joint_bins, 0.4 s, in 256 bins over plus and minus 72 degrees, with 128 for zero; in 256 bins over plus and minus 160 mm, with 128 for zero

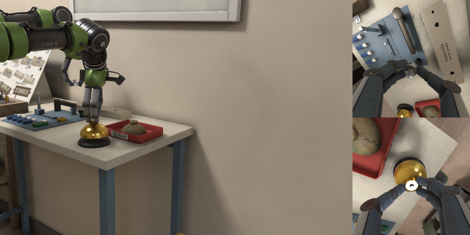R joints -9 1 93 23 -66 143, 500 -115 962, -9 -1 -100, -73 -68 8, 19, tips 0 -19 145, 12 18 146, -12 16 147. L joints -1 16 83 10 -67 162, 614 201 1016, -10 3 -99, 95 -30 -10, 16, tips 0 17 145, 12 -15 146, -12 -16 146. Torso joints 836. Base. Camera 12 -927 1196, 70 68 -24, 70 -71 4

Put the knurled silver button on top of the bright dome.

144 123 145 129 115 127 97 128 117 128 128 139 128 128 141 128 111 123 133 128 128 128 2 128 128 128 128 128 128 128 128 128 128 128 128 128
